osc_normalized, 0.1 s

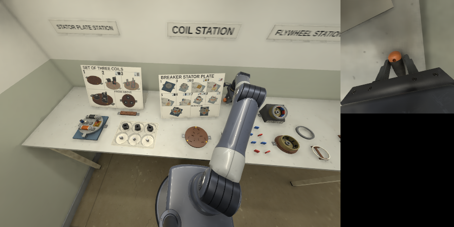R 700 -232 870, 12 1 -99, 99 3 12, 41. Base. Head 6 53. Camera 16 160 1531, 60 6 -80, 10 -100 0

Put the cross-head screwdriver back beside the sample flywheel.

[-0.001, -0.001, 0.013, 0.000, 0.000, 0.000, 0.25, 0.000, 0.000, 0.000, 0.000, 0.000]
